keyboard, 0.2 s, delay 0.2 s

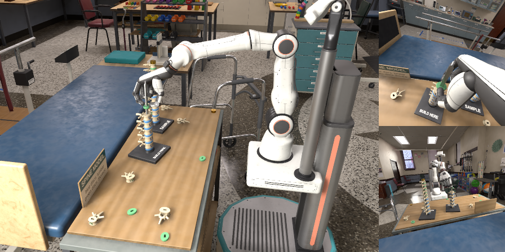R -191 646 1373, -16 94 -30, -90 -1 44, 12, tips 25 42 155, 25 86 157, 9 64 89, -15 61 79, -31 60 72. Base. Camera 903, 0 48 88, 100 0 0

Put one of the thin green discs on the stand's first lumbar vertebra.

> f6 x12 thumb 0 -3 1 index -1 3 1
